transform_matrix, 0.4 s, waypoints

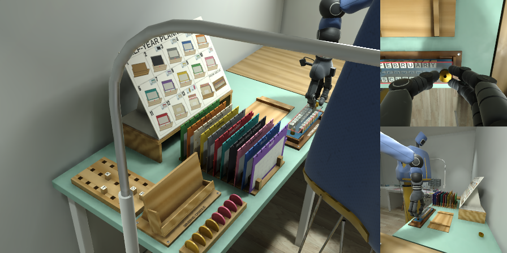R 607 -392 74, 0 1 -100, 29 -96 -1, 17, tips 0 -20 176, 15 19 178, -15 20 177. Base. Camera -278 716 856, 71 -44 -56, -53 -85 0
matrix: 0.958 0.287 -0.004 0.607 0.287 -0.958 0.012 -0.392 -0.001 -0.013 -1.000 0.074; gripper: 0.017; thumb: 0.000 -0.020 0.176; index: 0.015 0.019 0.178; middle: -0.015 0.020 0.177
base: 0.000 0.000 0.000

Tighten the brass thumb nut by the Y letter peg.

matrix: 0.928 -0.373 -0.004 0.609 -0.373 -0.928 0.009 -0.393 -0.007 -0.006 -1.000 0.074; gripper: 0.000; thumb: 0.000 -0.001 0.168; index: 0.015 0.005 0.172; middle: -0.015 0.005 0.172
base: 0.000 0.000 -0.001
